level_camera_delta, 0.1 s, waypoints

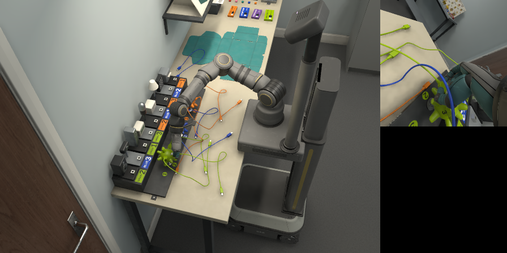R -155 1402 1004, -14 99 -2, -7 -3 -100, 5, tips 15 26 91, 15 51 92, 5 37 54. Base. Camera 1491, -5 77 64, 100 7 0

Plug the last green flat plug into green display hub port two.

R500496500492516468495t500504499i501497499m500501500 B500500500
